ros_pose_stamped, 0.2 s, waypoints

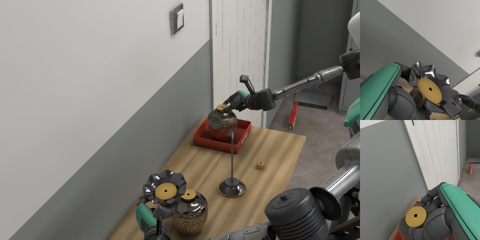R 610 -331 139, 78 17 -60, 20 -98 -2, 25, tips 15 18 124, 16 71 125, 6 46 62, -10 42 56, -22 42 51. L 520 329 250, -9 -98 -17, -100 9 0, 39, tips 15 -19 124, 23 -71 126, 7 -74 125, -10 -43 56, -22 -42 51. Base. Camera 37 1178 1094, 38 -76 -53, -90 -42 -5
right_pose: {position: {x: 0.6103, y: -0.3315, z: 0.1385}, orientation: {x: -0.890, y: -0.086, z: -0.445, w: 0.053}}
right_gripper: {position: 0.0253}
right_thumb: {thumb_x: 0.0147, thumb_y: 0.0179, thumb_z: 0.1242}
right_index: {index_x: 0.0155, index_y: 0.0709, index_z: 0.1251}
right_middle: {middle_x: 0.0063, middle_y: 0.0455, middle_z: 0.0624}
right_ring: {ring_x: -0.0099, ring_y: 0.0424, ring_z: 0.0560}
right_little: {little_x: -0.0217, little_y: 0.0418, little_z: 0.0506}
left_pose: {position: {x: 0.5201, y: 0.3290, z: 0.2501}, orientation: {x: 0.514, y: -0.565, z: 0.437, w: 0.476}}
left_gripper: {position: 0.0388}
left_thumb: {thumb_x: 0.0147, thumb_y: -0.0188, thumb_z: 0.1243}
left_index: {index_x: 0.0234, index_y: -0.0713, index_z: 0.1255}
left_middle: {middle_x: 0.0066, middle_y: -0.0739, middle_z: 0.1251}
left_ring: {ring_x: -0.0103, ring_y: -0.0433, ring_z: 0.0559}
left_little: {little_x: -0.0221, little_y: -0.0419, little_z: 0.0506}
base: {forward: 0.0000, left: 0.0000, turn_left: 0.000}

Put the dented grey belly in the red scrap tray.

right_pose: {position: {x: 0.6092, y: -0.3320, z: 0.1354}, orientation: {x: -0.892, y: -0.086, z: -0.441, w: 0.055}}
right_gripper: {position: 0.0099}
right_thumb: {thumb_x: 0.0174, thumb_y: 0.0409, thumb_z: 0.1192}
right_index: {index_x: 0.0182, index_y: 0.0496, index_z: 0.1192}
right_middle: {middle_x: 0.0063, middle_y: 0.0455, middle_z: 0.0623}
right_ring: {ring_x: -0.0104, ring_y: 0.0419, ring_z: 0.0566}
right_little: {little_x: -0.0212, little_y: 0.0413, little_z: 0.0509}
left_pose: {position: {x: 0.5198, y: 0.3290, z: 0.2506}, orientation: {x: 0.514, y: -0.565, z: 0.437, w: 0.476}}
left_gripper: {position: 0.0239}
left_thumb: {thumb_x: 0.0181, thumb_y: -0.0479, thumb_z: 0.1163}
left_index: {index_x: 0.0223, index_y: -0.0587, index_z: 0.1226}
left_middle: {middle_x: 0.0065, middle_y: -0.0593, middle_z: 0.1211}
left_ring: {ring_x: -0.0107, ring_y: -0.0428, ring_z: 0.0557}
left_little: {little_x: -0.0214, little_y: -0.0411, little_z: 0.0513}
base: {forward: -0.0001, left: -0.0002, turn_left: 0.000}
